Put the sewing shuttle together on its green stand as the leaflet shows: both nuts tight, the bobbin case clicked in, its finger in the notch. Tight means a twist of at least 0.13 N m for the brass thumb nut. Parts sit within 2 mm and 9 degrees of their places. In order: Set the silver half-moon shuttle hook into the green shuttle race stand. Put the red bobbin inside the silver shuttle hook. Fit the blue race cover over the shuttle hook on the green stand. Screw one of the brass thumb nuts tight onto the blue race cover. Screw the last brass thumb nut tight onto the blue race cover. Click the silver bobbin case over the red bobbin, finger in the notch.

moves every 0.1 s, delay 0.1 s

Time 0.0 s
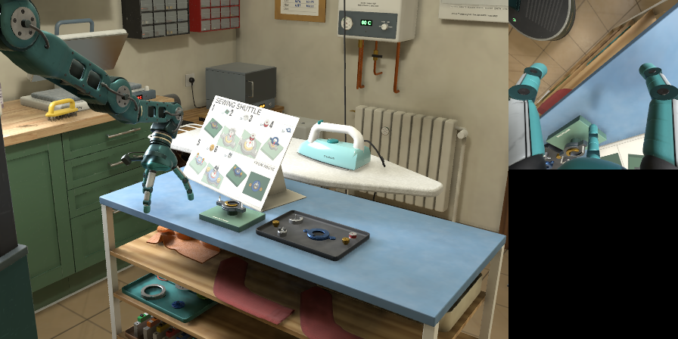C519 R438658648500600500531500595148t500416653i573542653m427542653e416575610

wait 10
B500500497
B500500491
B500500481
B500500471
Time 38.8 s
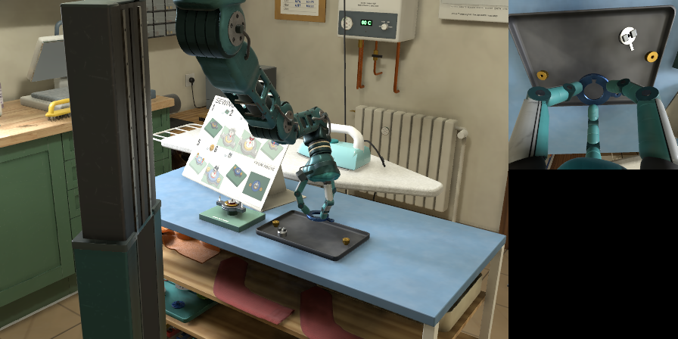C519 R548654629498600500479500598043t500472651i528516651m475514651e517579589

R492484534509542498500
R489490526509543498500
R486494518506544500500
R482497511502544502500
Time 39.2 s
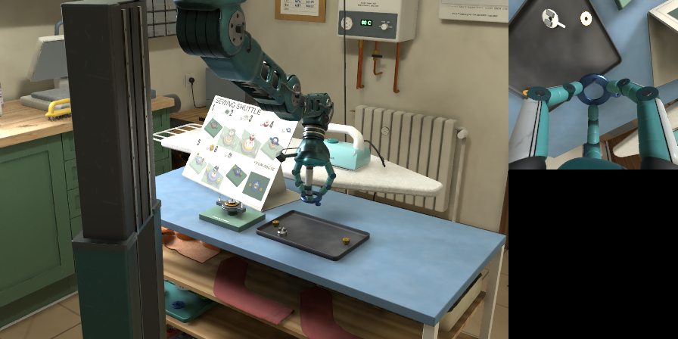C519 R544649640505599510533489594043t500472651i528516651m475514651e519570595

R479498507498545504500
R475500503496544505500
R472500500494544505500
R468501497493542506500
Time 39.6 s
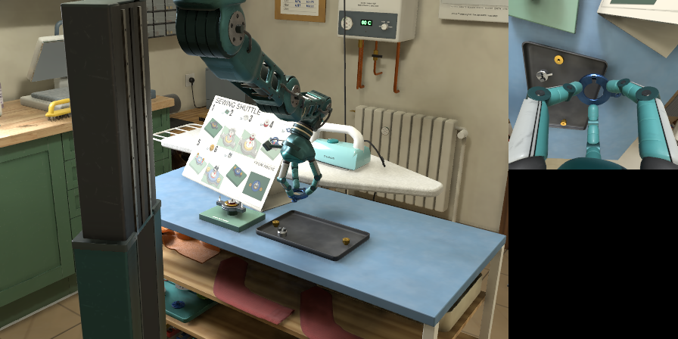C519 R534648643504600503585495553043t500472651i528516651m475514651e519571594

R465499495494539505500
R464498494496535502500
R464497493498533500500
R464496493500532498500
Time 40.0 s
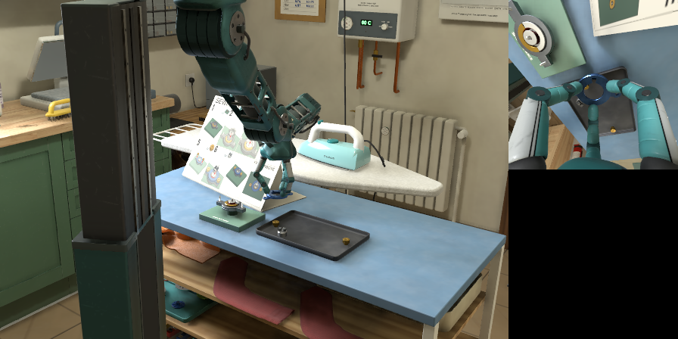C519 R519648641498600494600502499043t500472651i528516651m475514651e512586586

R464494496502536497500
R464493501503541496500
R465495505503542497500
R467498508503541499500
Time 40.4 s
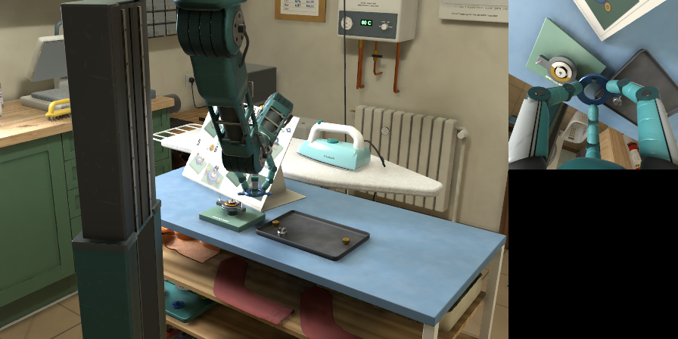C519 R503646640501600497583498445043t500472651i528516651m475514651e500600572

R471503510502537501500
R475507511502530501500
R482510508501520501500
R489512504501511500500
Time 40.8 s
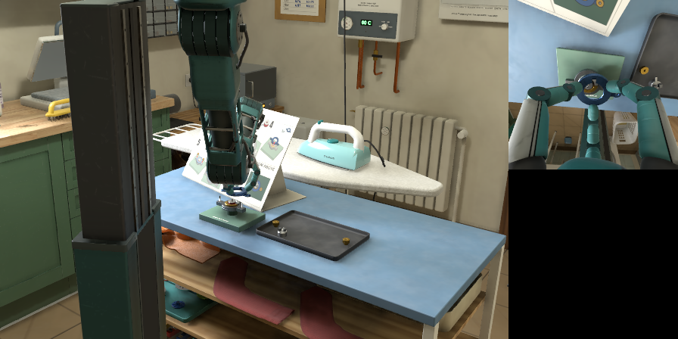C519 R491648645500600500546500411043t500472651i528516651m475514651e491604565

R495508502
R499502501500501500500
hold
hold
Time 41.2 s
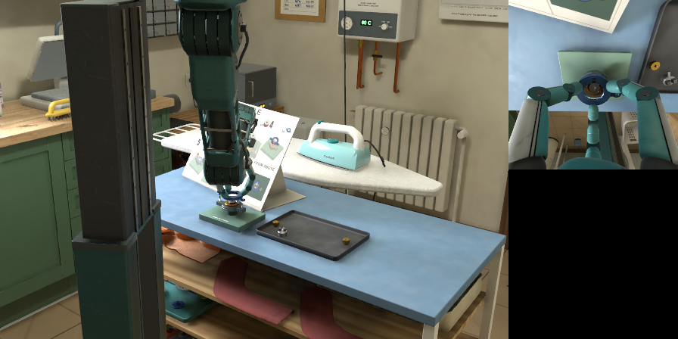C519 R489651645500600500540500408043t500472651i528516651m475514651e489605565

R500500499
R499500497500499500500
R498500496
hold
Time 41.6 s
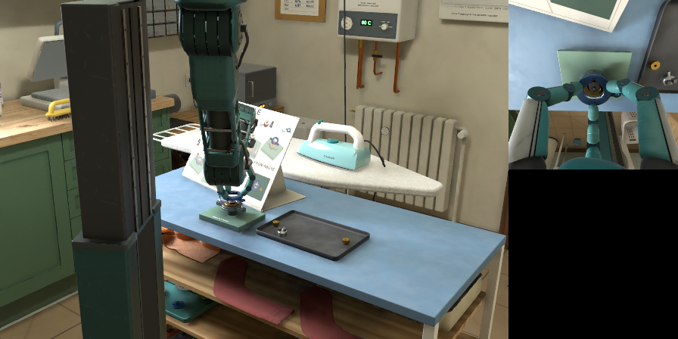C519 R489651645500600500541500409043t500472651i528516651m475514651e489605564

R500501499
R500503500
R500505500
R500505500
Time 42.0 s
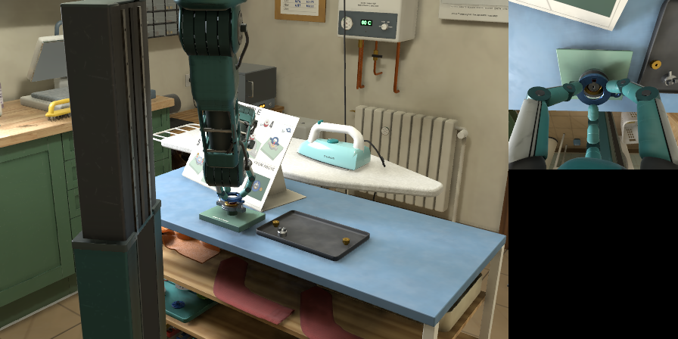C519 R489652644500600500541500409043t500472651i528516651m475514651e489605564

R500504500
R500504499
R500504499
R500504500
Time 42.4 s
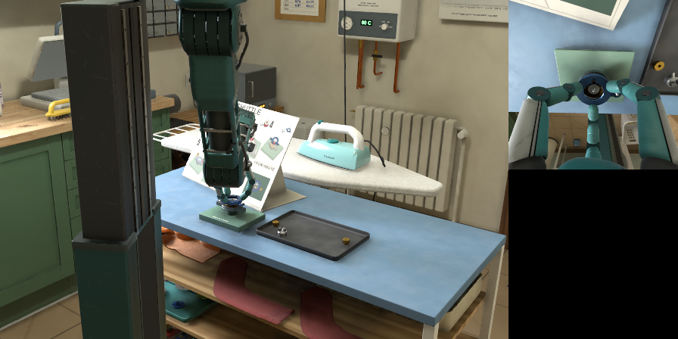C519 R489654644500600500541500409043t500472651i528516651m475514651e489605563

R500504500
R500504500
R500503500
R500502500
